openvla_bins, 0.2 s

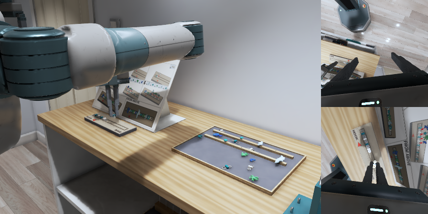R -182 22 1094, 2 94 34, 95 -12 29, 12. L -555 -211 1044, 1 94 34, -94 -11 32, 128. Base. Camera 456, -1 -94 -34

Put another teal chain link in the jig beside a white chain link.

114 131 140 126 83 112 0 128 128 128 128 128 128 255 128 128 128
